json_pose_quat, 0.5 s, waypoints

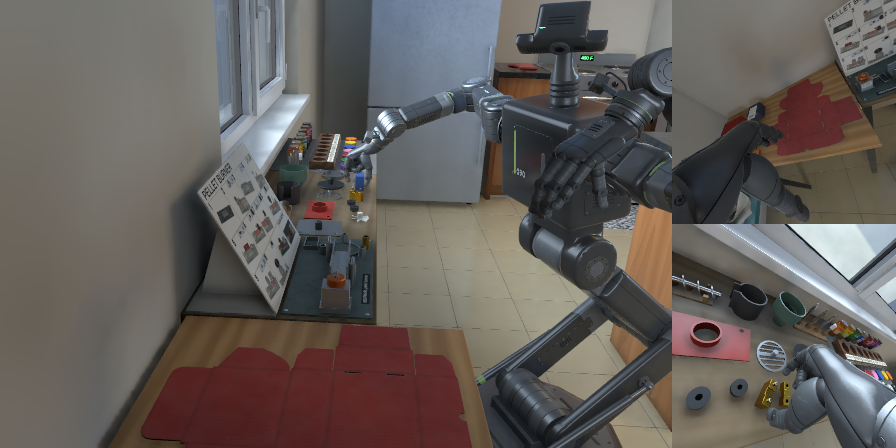R 322 -590 69, 0 0 -100, 63 -77 0, 35, tips 15 12 124, 15 81 125, 6 44 75, -10 40 66, -22 39 60. L 326 427 335, 0 0 -100, -100 0 0, 96, tips 15 12 123, 21 -106 124, 4 -106 125, -13 -107 122, -28 -104 102. Base. Camera 922 1155 630, -27 -89 -36, -96 28 2
{"right": {"position": [0.322, -0.590, 0.069], "rotation": [0.001, -0.942, -0.336, -0.003], "gripper": 0.035, "thumb": [0.015, 0.012, 0.124], "index": [0.015, 0.081, 0.125], "middle": [0.006, 0.044, 0.075], "ring": [-0.010, 0.040, 0.066], "little": [-0.022, 0.039, 0.060]}, "left": {"position": [0.326, 0.427, 0.335], "rotation": [0.000, 0.707, -0.707, 0.000], "gripper": 0.096, "thumb": [0.015, 0.012, 0.123], "index": [0.021, -0.106, 0.124], "middle": [0.004, -0.106, 0.125], "ring": [-0.013, -0.107, 0.122], "little": [-0.028, -0.104, 0.102]}, "base": [0.000, 0.000, 0.000]}

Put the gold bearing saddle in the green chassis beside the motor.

{"right": {"position": [0.325, -0.589, 0.030], "rotation": [0.000, -0.940, -0.340, 0.001], "thumb": [0.015, 0.015, 0.124], "index": [0.015, 0.079, 0.125], "ring": [-0.010, 0.041, 0.065], "little": [-0.021, 0.038, 0.060]}}
